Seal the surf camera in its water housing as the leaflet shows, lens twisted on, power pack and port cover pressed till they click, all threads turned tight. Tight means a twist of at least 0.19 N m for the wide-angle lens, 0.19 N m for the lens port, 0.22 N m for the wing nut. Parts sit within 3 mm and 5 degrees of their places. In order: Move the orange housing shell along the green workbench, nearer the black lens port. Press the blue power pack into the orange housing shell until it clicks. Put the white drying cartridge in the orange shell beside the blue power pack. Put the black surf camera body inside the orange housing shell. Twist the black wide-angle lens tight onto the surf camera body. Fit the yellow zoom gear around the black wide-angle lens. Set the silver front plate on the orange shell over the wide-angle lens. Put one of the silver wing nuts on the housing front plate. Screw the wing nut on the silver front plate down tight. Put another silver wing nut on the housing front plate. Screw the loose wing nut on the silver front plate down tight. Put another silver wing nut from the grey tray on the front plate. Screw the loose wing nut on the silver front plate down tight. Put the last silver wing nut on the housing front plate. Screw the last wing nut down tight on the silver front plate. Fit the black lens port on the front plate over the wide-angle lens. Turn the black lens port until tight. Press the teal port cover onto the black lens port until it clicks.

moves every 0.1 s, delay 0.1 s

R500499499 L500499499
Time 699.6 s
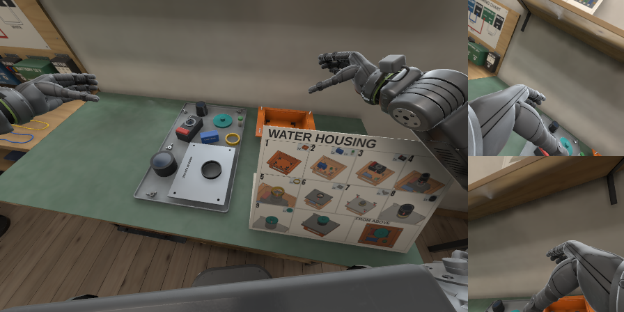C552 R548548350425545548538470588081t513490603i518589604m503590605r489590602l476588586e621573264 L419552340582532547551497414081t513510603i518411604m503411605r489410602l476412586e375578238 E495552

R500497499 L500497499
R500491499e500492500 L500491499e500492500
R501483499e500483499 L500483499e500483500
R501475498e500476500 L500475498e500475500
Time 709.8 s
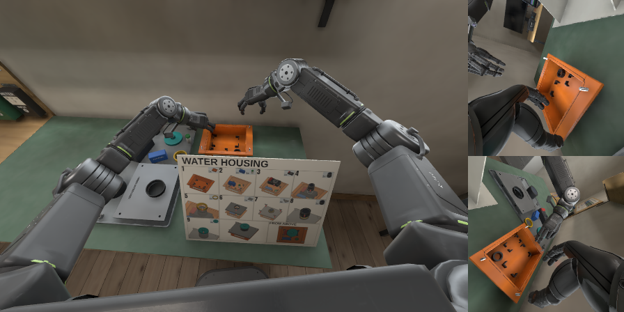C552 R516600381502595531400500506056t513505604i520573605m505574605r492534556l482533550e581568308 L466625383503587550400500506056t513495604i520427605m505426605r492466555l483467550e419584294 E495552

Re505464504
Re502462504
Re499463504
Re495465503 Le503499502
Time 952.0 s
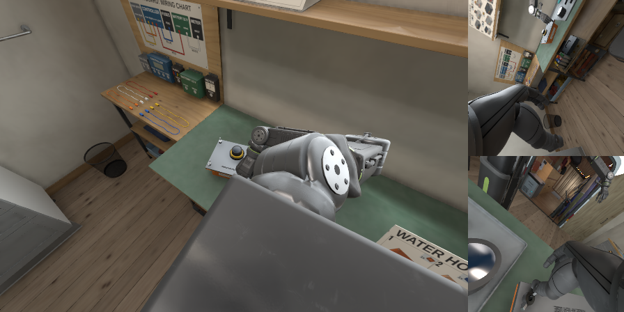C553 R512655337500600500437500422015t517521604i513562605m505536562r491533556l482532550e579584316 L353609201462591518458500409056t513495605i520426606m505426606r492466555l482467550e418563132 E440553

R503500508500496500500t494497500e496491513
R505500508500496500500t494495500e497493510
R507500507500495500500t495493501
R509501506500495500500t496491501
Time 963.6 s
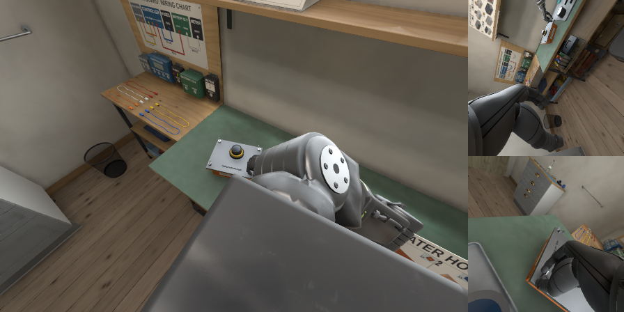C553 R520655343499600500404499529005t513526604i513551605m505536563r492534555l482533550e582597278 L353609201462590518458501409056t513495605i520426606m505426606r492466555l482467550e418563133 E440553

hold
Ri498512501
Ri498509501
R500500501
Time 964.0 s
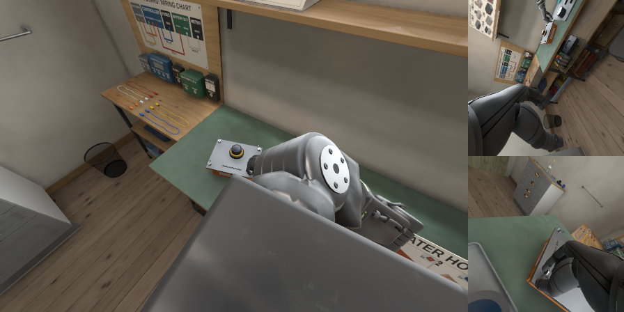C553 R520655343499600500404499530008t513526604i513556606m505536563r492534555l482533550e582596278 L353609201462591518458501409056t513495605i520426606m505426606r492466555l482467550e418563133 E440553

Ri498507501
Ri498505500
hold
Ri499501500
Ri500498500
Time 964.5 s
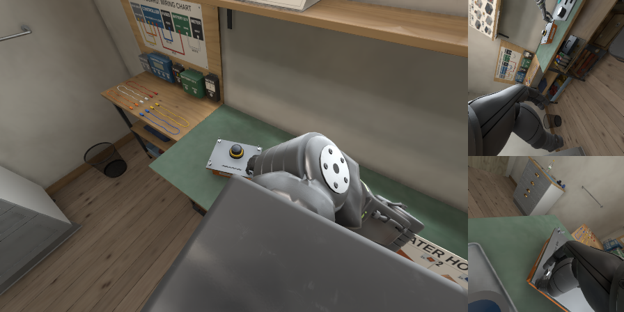C553 R520655342499600500404499529011t513525604i512561606m505536563r492534555l482533550e582596277 L353609201462591518458500409056t513495605i520426606m505426606r492466555l482467550e418563133 E440553

Ri500494499
Rt500498500i501495499
R501501501500495500500t500493500i501501499
R501501502500488500500t500489500i501507499
R502501502500481500500i500509499
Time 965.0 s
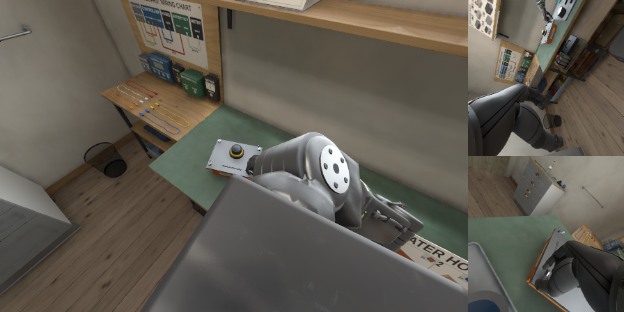C553 R520655342499600500404499528011t513524604i513558606m505536563r492534555l482533550e582596278 L353609201462591518458500409056t513495605i520426606m505426606r492466555l482467550e418563133 E440553

R502500502500479500500i500505500
R501500501500478500500
R501500501500478500500t500502500
R501496500500479500500t500503500i500495500
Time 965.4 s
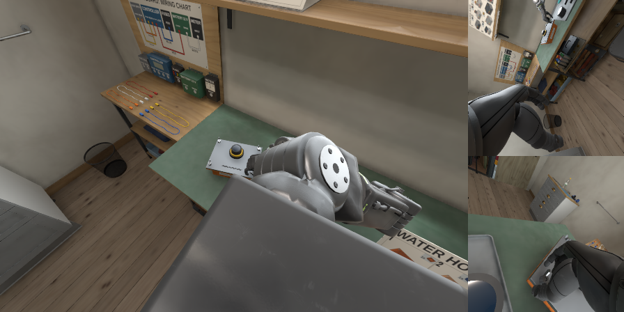C553 R520655343499600500400499503024t513515604i513566605m505536563r492534555l482533550e584594286 L353609201462591518458500409056t513495605i520426606m505426606r492466555l482467550e418563132 E440553

R500490499499480500500t500506500m500500499l500500499
R499487499499480500500t500502500i500498500m500501500l500500499
R499489501500480500500t500504500i500495500l500501500
R499492502500481500500t500503500i500495500l500500501
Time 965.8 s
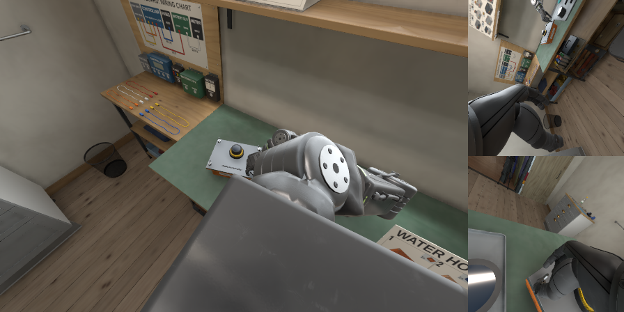C553 R520652343499600500403499477018t513519604i513562605m505536562r492534555l482533550e585591294 L353609201462591518458500409056t513495605i520426606m505426606r492466555l482467550e418563132 E440553

R499495503500481499500
R499497502500485499500t500504499i500496499m500499500l500499500
Rt500501500i500499500
Rt500503499i500496499l500500499
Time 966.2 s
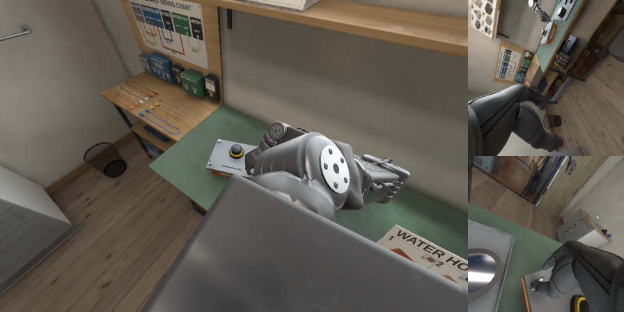C553 R519650343500600500411500455012t513522604i513557605m505537562r492534555l482533550e584589302 L353609201462591518458500409056t513495605i520426606m505426606r492466555l482467550e418563132 E440553

Rt501507499i501492499m500500498r500500498l501501498
Rt500499500i500501500m500501500r500500501l500501500
Rr500500501l500500501
Ri499505501m500500501
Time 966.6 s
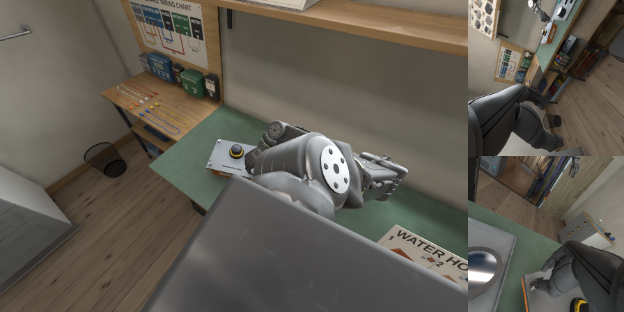C553 R519650344501600500412500453005t513527603i514551604m505536561r492534554l482533549e584589302 L353609201462591518458500409056t513495605i520426606m505426606r492466555l482467550e418563132 E440553

hold
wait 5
R500500499
hold
hold
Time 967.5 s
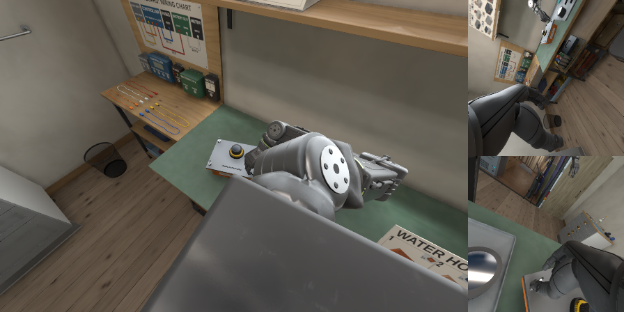C553 R519650343501600500412500453012t513522604i513556605m505537562r492534556l482533550e584589302 L353609201462591518458500409056t513495605i520426606m505426606r492466555l482467550e418563132 E440553

hold
R502500502500490501500e501489516
R503500503500480501500t500504500i500495499r500500499l500500499e499482529
R503501504500474500500t500501501i500499500e496476538
R503501504500473500500t500503500i500496499e493477537
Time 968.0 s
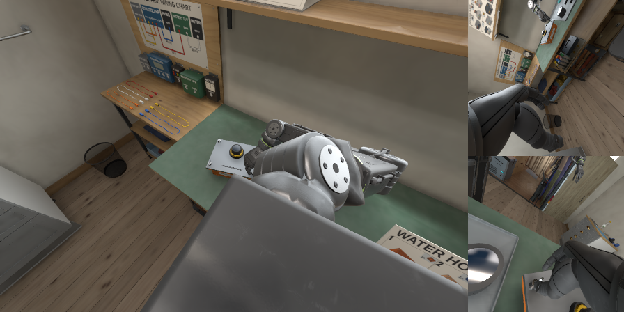C553 R519650344500600500417500444011t513523604i513556605m505537562r492534556l482533550e584585307 L353609201462591518458500409056t513495605i520426606m505426606r492466555l482467550e418563132 E440553

R503503504500475500500t500501500i500499500l501500500e491479535
R503505503500478500500t500503499i500498499e490482530
R502509502500486500500t500507499i501494499m500500499r500500499l500500499e491490521
R501512500t500501500i500501500m500500501r500500501l500500501e493498511
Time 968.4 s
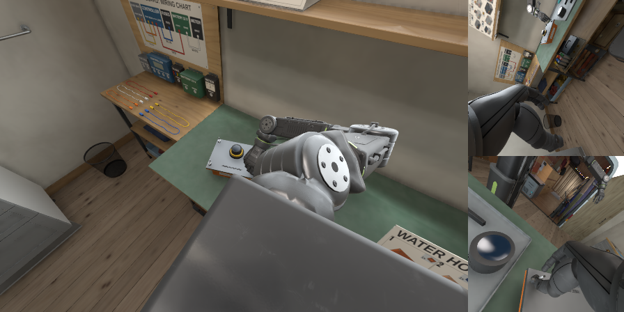C553 R520651345500600500439500421007t513525604i513553605m505536562r492534555l482533550e581578319 L353609201462591518458500409056t513495605i520426606m505426606r492466555l482467550e418563132 E440553

R501509500t500503499i500497499m500500499r500501500l500500499
R501504499t499497501i499503501m500500501r500500501l500500501
hold
Rt500498501i500503501
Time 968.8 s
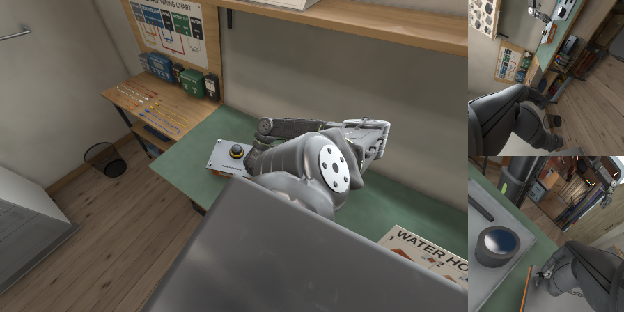C553 R520655345500600500444500417004t513528604i513551605m505536562r492534555l482533550e579577322 L353609201462591518458500409056t513495605i520426606m505426606r492466555l482467550e418563132 E440553

Rt501505499i501496499m500500499r500500499
R501500500500501500500t500499500i500500501m500501500r499500500
R501500500500508500500t500499500i499501500m500501500r499500500
R501500499500515500500m500500501r500500501
R501500499500520500500
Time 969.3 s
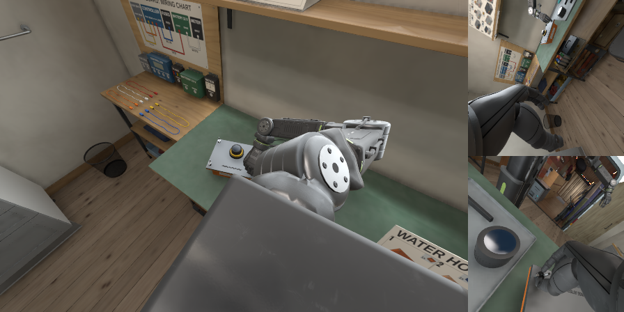C553 R520655345500600500441500419006t513527604i513552606m505537562r491534555l482533550e579578322 L353609201462591518458500409056t513495605i520426606m505426606r492466555l482467550e418563132 E440553

R502500499500522501500
R501499499500522501500e510509476
R501500499500522500500m500500499e508514472
R501500499500522500500e505519469
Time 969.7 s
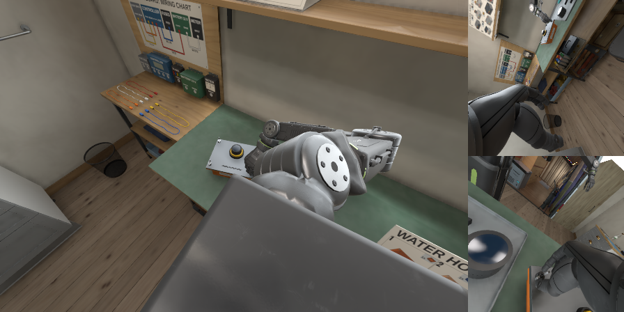C553 R520655345499600500422499437007t512526604i513553605m505537563r492534556l482533550e583580315 L353609201462591518458500409056t513495605i520426606m505426606r492466555l482467550e418563132 E440553

R501500499500522500500e504519468
R501500499500522500500
R500500500501522500500t503501500e501515471
R500500500500522500500e498519468
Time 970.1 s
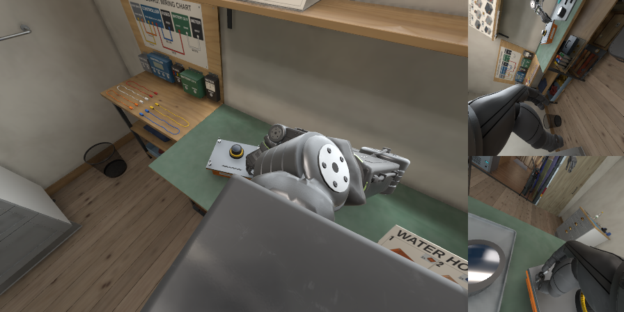C553 R520655345500600500408500461008t509525604i513553605m505537562r492534556l482533550e585586304 L353609201462591518458500409056t513495605i520426606m505426606r492466555l482467550e418563132 E440553

R500500500500521501500t506502500e496520468
R500500500500514501500t507502500i499499501
R501500501t509503500
Rt510503500
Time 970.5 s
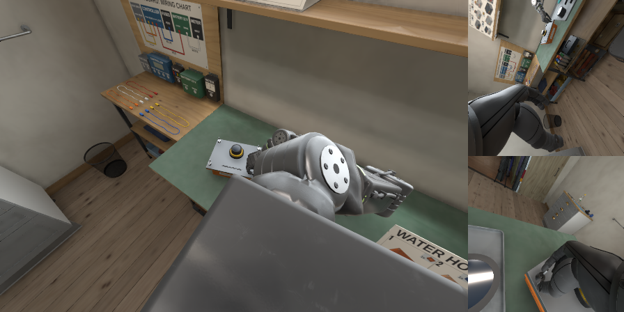C553 R520655345499600500401499485008t507524604i513553605m505537562r492534556l482533550e584592294 L353609201462591518458500409056t513495605i520426606m505426606r492466555l482467550e418563133 E440553

R501500501500501500500t511503500
Rt512503500
Rt513504499
Ri499499499
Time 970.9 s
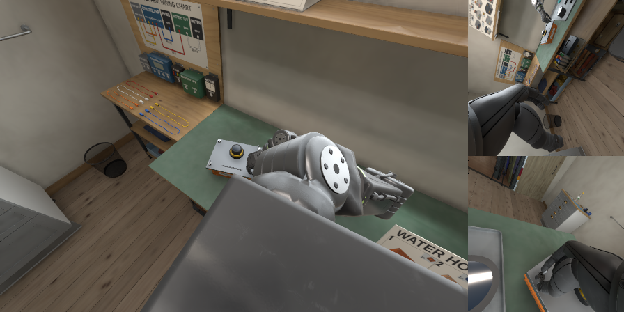C553 R520655345499600500401499486008t508524604i513553606m505537562r492534556l482533550e584592293 L353609201462591518458500409056t513495605i520426606m505426606r492466555l482467550e418563132 E440553

Rt513505499
Rt513505500i498499499
R501500500500502500500t514505499
R501500500500508500500
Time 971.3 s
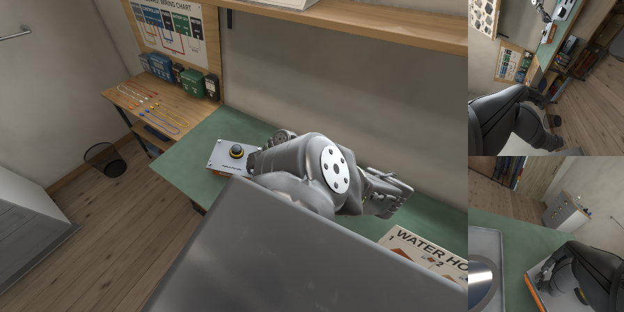C553 R520655345499600500401499486008t510524604i513553606m505537562r492534556l482533550e584592293 L353609201462591518458500409056t513495605i520426606m505426606r492466555l482467550e418563132 E440553

R501500500500515500500
R501500500500519500500t514506498
R501500500500521500500i498499499
R501500500500521500500t515506498
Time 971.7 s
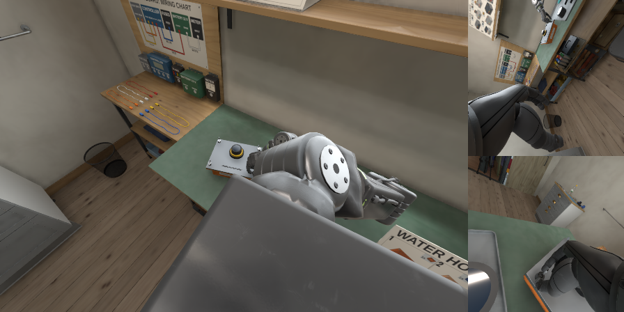C553 R520655345499600500400499500008t511524605i513553606m505537562r492534556l482533550e584593290 L353609201462591518458500409056t513495605i520426606m505426606r492466555l482467550e418563132 E440553

R501500500500520500500
R501500500500514500500t515507498
Rt516507498
Rt517507498
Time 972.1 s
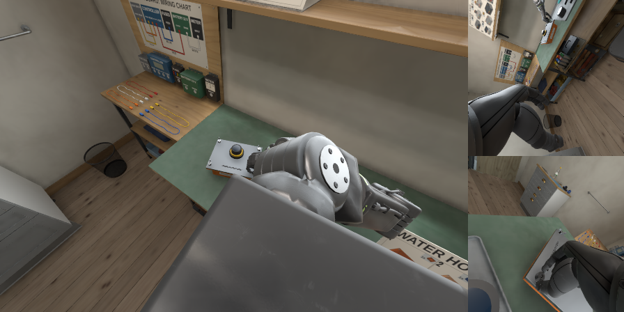C553 R520655345500600500402500522008t510524604i513553605m505537562r492534556l482533550e584595284 L353609201462591518458500409056t513495605i520426606m505426606r492466555l482467550e418563132 E440553

R501500501501502500500t518508498
Ri498498500
Rt519508498
hold
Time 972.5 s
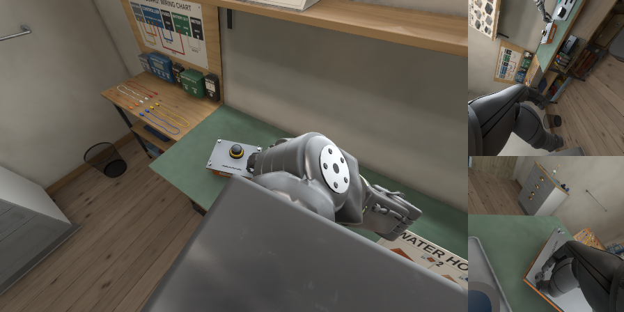C553 R520655345500600500403500523008t510525604i513553605m505537562r492534556l482533550e583595283 L353609201462591518458500409056t513495605i520426606m505426606r492466555l482467550e418563132 E440553

Rt520506497i498501499
Rt520499498i497508499
Rt520495498i496513499
Rt520493497i496514499
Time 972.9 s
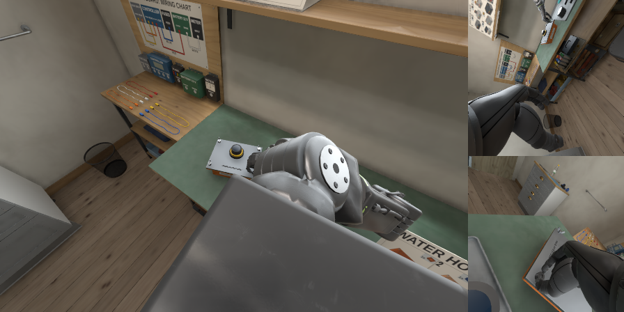C553 R520655346500600500403500523009t511524604i513554605m505537562r492534556l482533550e583595283 L353609201462591518458500409056t513495605i520426606m505426606r492466555l482467550e418563132 E440553

Rt520492498i495515500
Rt520491499i495515500
Rt514494498i499504500
Rt490497502i501497501
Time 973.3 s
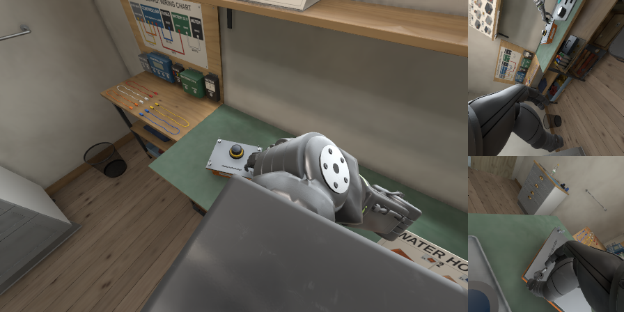C553 R520655346500600500403500524024t528516603i511569605m505537562r492534556l482533550e583595282 L353609201462591518458500409056t513495605i520426606m505426606r492466555l482467550e418563132 E440553

Rt484499502i502494501
Rt484501502
Rt491501501
R501500500
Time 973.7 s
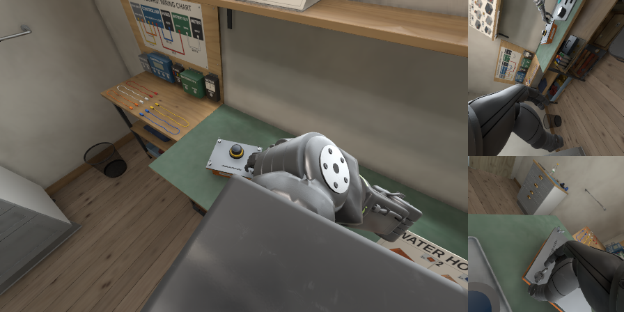C553 R520655346500600501403500525025t517513604i512566605m505537562r492534556l482533550e583595283 L353609201462591518458500409056t513495605i520426606m505426606r492466555l482467550e418563132 E440553

hold
hold
R501499500
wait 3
R501487499e495507492
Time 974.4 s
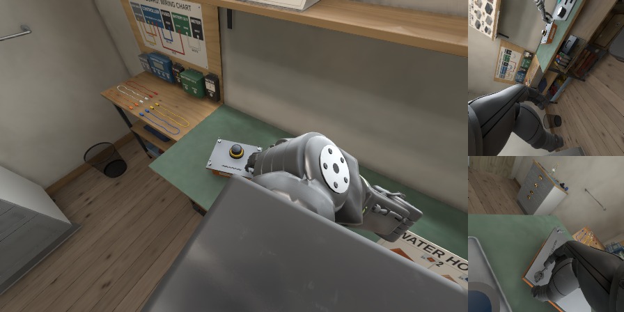C553 R520655346500600501403500525025t513514605i513565605m505537562r492534556l482533550e583595282 L353609201462591518458500409056t513495605i520426606m505426606r492466555l482467550e418563132 E440553

R503475497t499497500i500503500e495507486
R513470486500502500500t500492500i500508500e494506469
R526474474499505500500t500487500i500513500e499495455
R537485463499507500500t500483500i500517500e502485443
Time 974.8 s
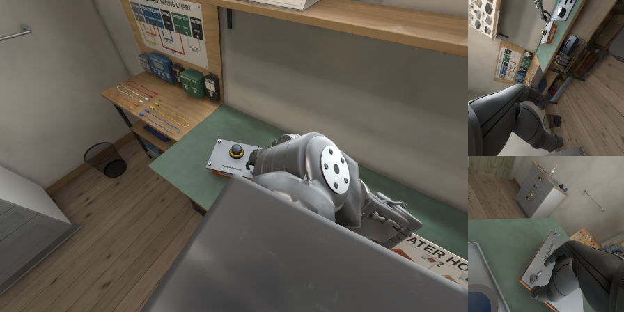C553 R522648344500600501403499525028t513511605i513568606m505537562r492534556l482533550e582597277 L353609201462591518458500409056t513495605i520426606m505426606r492466555l482467550e418563132 E440553

R541496459500507500500t500482498i500517498e501478440
R535511465500505500500e496484451
R524524475500504500500
R513528488499502500500
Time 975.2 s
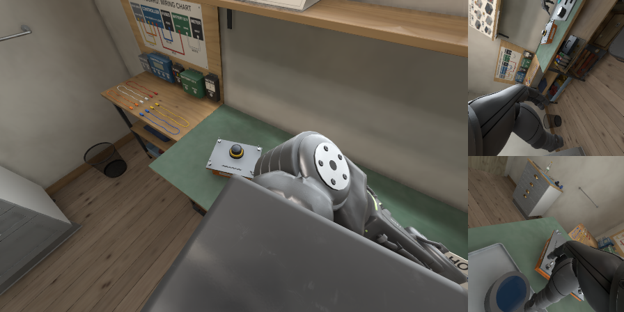C553 R535645331499600501406499533057t513492604i512587605m505537562r492534556l482533550e582591257 L353609201462591518458500409056t513495605i520426606m505426606r492466555l482467550e418563133 E440553

R505526496
R502516500
hold
hold
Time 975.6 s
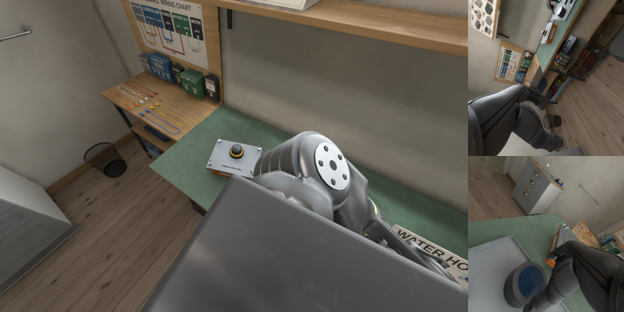C553 R538654327499600500406499535060t513489603i512587604m505537562r492534556l482533550e579592253 L353609201462591518458500409056t513495605i520426606m505426606r492466555l482467550e418563132 E440553

hold
hold
hold
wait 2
R501501502
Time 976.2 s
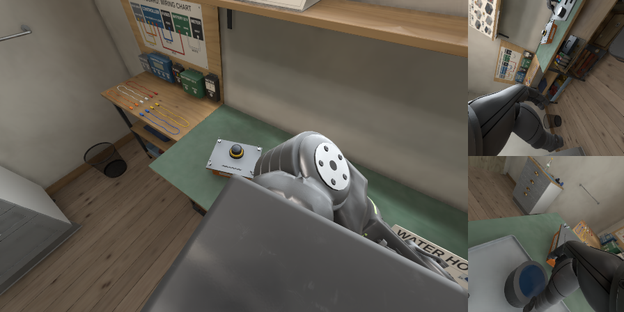C553 R538655327499600500406499535060t513489603i512587604m505537562r492534556l482533550e579592253 L353609201462591518458500409056t513495605i520426606m505426606r492466555l482467550e418563133 E440553

hold
hold
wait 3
Ri501502499m500500503
Ri503502500m499503517
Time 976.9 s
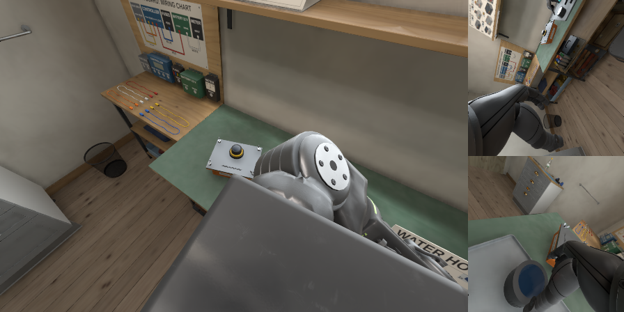C553 R538655328499600500406499535060t513489603i512587604m505537562r492534556l482533550e579593254 L353609201462591518458500409056t513495605i520426606m505426606r492466555l482467550e418563133 E440553

Ri506502500m499517534
Rm500545538
Ri505501500m501546526
Rm501536510
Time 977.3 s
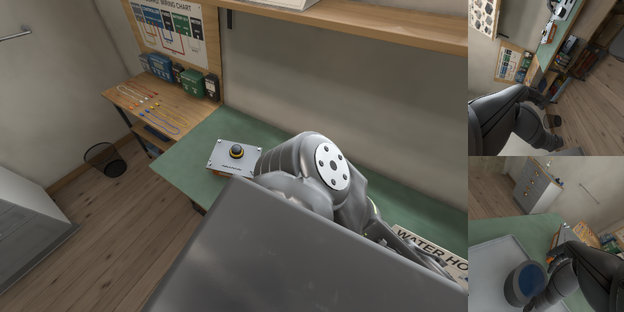C553 R538655328499600500406499535074t513489603i518589604m504562602r492534556l482533550e579593254 L353609201462591518458500409056t513495605i520426606m505426606r492466555l482467550e418563133 E440553

Rm501518501
hold
hold
R500511500
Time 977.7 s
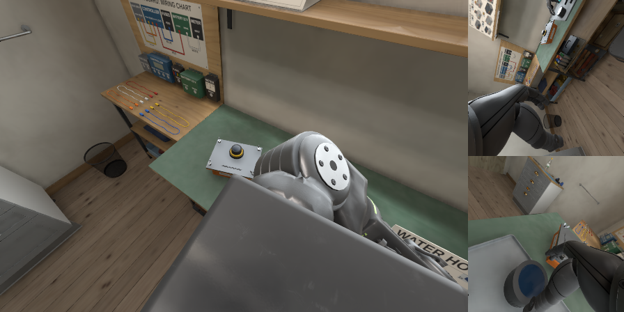C553 R538655328499600500406499535081t513489603i520589604m506589605r492534556l482533550e579593254 L353609201462591518458500409056t513495605i520426606m505426606r492466555l482467550e418563133 E440553

R500522499500500499500t500503501i500497501m500497500
R500528499
R500525500
R501516501
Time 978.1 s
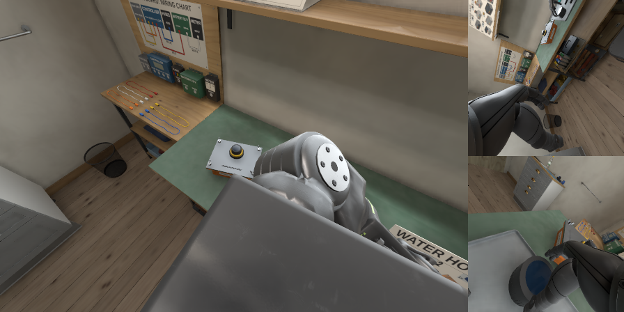C553 R538662327500600500406500535081t513491604i520587605m506587605r492534556l482533550e578595254 L353609201462591518458500409056t513495605i520426606m505426606r492466555l482467550e418563133 E440553

hold
R501502500
Rt500505501i499500500m500498500
Rt500507501m500495500
hold
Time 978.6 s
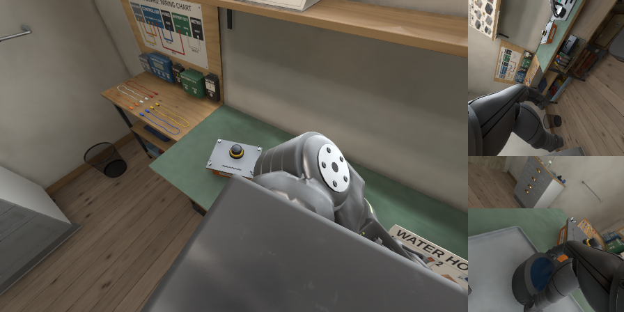C553 R538665327500600500406500535081t513493604i520587605m506586605r492534556l482533550e577597255 L353609201462591518458500409056t513495605i520426606m505426606r492466555l482467550e418563133 E440553

Rt499500500i500499500m500495500
Rt500504501i500497501m500498500
Rt500514502i500492502m500494500r500500498l501500498
Rt501525501i500489503m500490500
Rt501528501i500488503m500488500r500500497
Rt501526500i500488503m500487500l501500498
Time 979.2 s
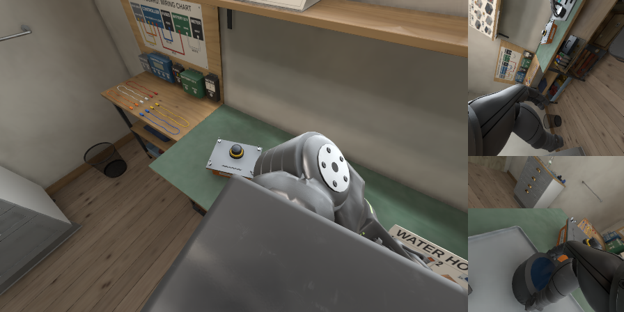C553 R538665327500600500406500535075t513497605i520586605m506583605r492534554l482533549e577596255 L353609201462591518458500409056t513495605i520426606m505426606r492466555l482467550e418563133 E440553

Rr500500498
Rr500500498l500500498
Rr500500498l500500498
hold
Rr500500498l500500498
hold
R501499501
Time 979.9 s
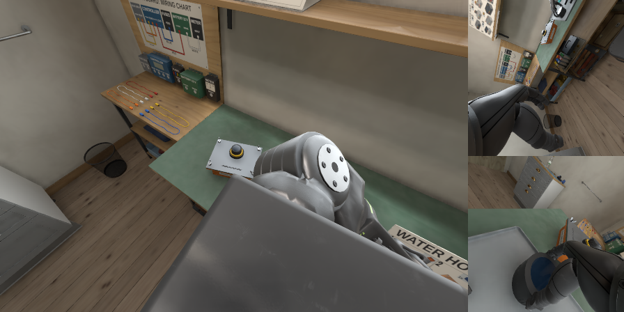C553 R538665328500600500406500535074t513498605i520586605m506582605r492533550l482533545e577596255 L353609201462591518458500409056t513495605i520426606m505426606r492466555l482467550e418563133 E440553

R501495501r500501498l500501499
R501484501
R500471500
R500454500
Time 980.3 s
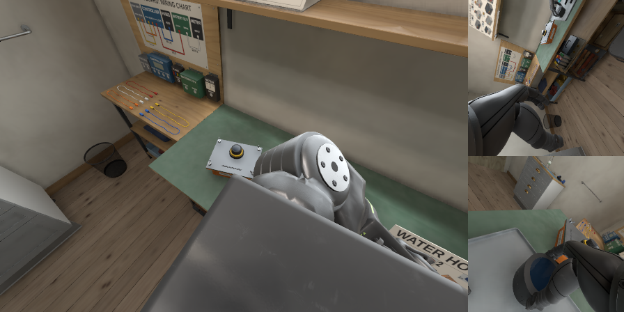C553 R538661328500600500406500535074t513498605i520586606m506582606r492534548l482534544e577595254 L353609201462591518458500409056t513495605i520426606m505426606r492466555l482467550e418563132 E440553

R500441502
R495437508500498501500t502526500i498488502r499501499l500501499e517480508
R488441516500494501500e518486524
R480456527499484500500e519495550
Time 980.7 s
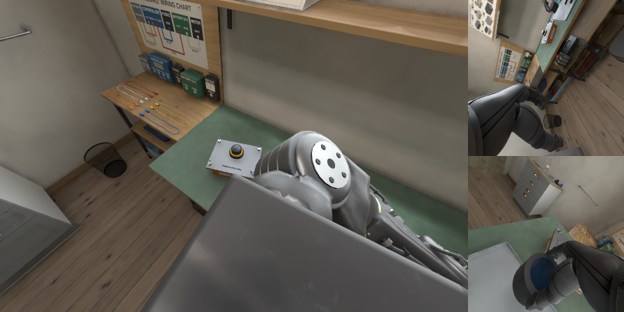C553 R537643329500600500406500534074t512498605i520585606m506582606r492534548l482534544e583588254 L353609201462591518458500409056t513495605i520426606m505426606r492466555l482467550e418563133 E440553

R474472536499475500500e516500572
R469487545500469500500e508504588
R465495550500468501500e498502595
R462498552500467501500e492490600
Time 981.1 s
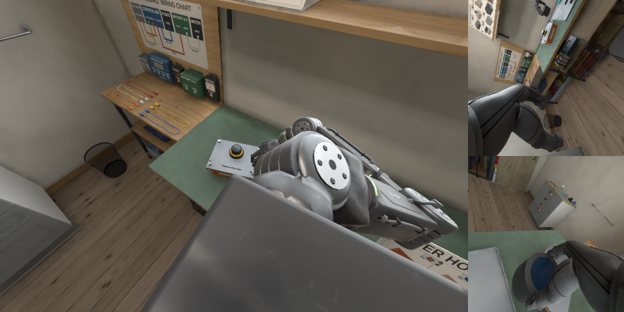C553 R527631342500600500400500503073t513498605i519584606m506583606r491535547l482535543e588587277 L353609201462591518458500409056t513495605i520426606m505426606r492466555l482467550e418563132 E440553

R461499551500467500500e482482598
R462499550501467500500e474472594
R463500549501468500500e464469587
R467502544501470501500e460464576
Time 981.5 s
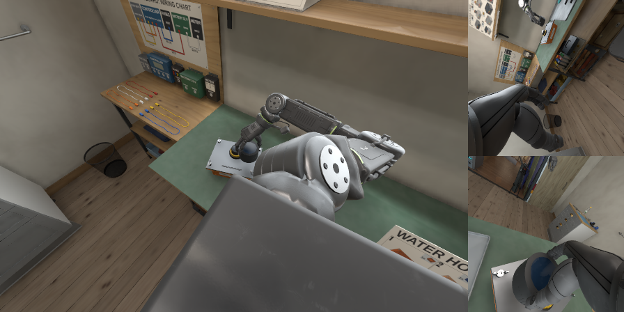C553 R513631360500600499408500461073t513498605i519584606m506583606r491535547l482535543e582582313 L353609201462591518458500409056t513495605i520426606m505426606r492466555l482467550e418563132 E440553

R473504537501474501500e458465563
R482510526502483500500
R490514516
R496511507
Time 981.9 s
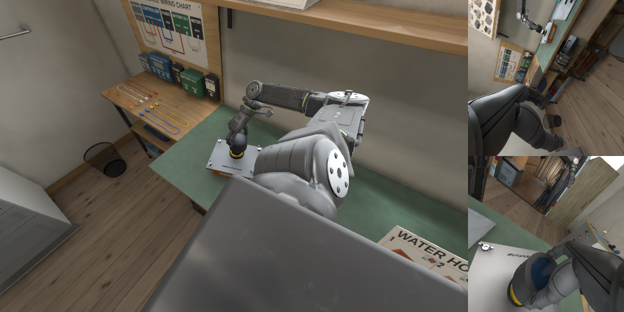C553 R504634373500600499423500436073t513498605i519584606m506583606r491535547l482535543e568570337 L353609200462591518458500409056t513495605i520426606m505426606r492466555l482467550e419563132 E440553

R500505502t500525500i500490502r500501499
hold
hold
hold
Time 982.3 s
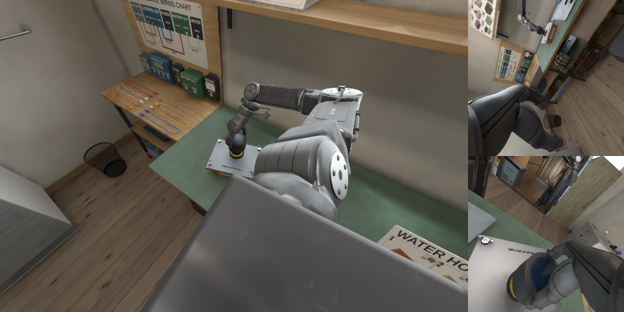C553 R503636375500600500423500436073t513498605i520584606m506583606r491536547l482535543e565569340 L353609201462591518458500409056t513495605i520426606m505426606r492466555l482467550e418563132 E440553

hold
hold
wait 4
R500498498
hold
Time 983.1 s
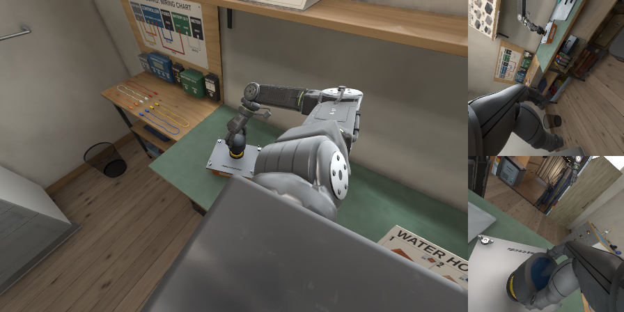C553 R503636374500600500423501436073t513498605i520584606m506583606r491536547l482535543e565569340 L353609201462591518458500409056t513495605i520426606m505426606r492466555l482467550e418563132 E440553

hold
R501499498
hold
hold
hold
